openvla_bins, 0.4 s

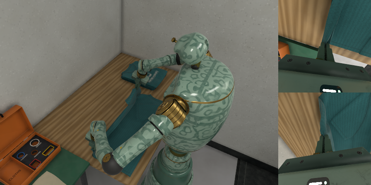R -15 -36 1578, -24 66 71, 85 49 -17, 4. L -265 324 1313, -25 66 71, 86 49 -16, 4. Base. Camera 1203, 6 -75 -66

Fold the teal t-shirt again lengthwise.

128 128 128 128 128 128 6 128 127 128 128 128 128 1 128 128 128
